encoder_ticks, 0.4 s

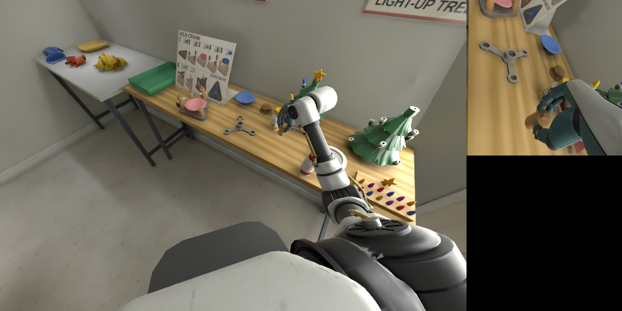R joints 21 36 110 33 -90 12, 503 -381 143, 0 0 -100, 100 -1 0, 22, tips 15 29 124, 24 66 125, 6 66 125, -10 41 57, -21 41 52. Torso joints 441. Base. Camera 64 -26 615, 59 -16 -79, -27 -96 0
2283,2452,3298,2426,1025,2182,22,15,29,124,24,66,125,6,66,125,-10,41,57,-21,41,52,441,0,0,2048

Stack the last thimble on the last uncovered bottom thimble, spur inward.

2289,2443,3294,2419,1021,2176,8,16,46,119,23,57,123,6,57,121,-10,43,56,-21,41,51,441,17,5,2067
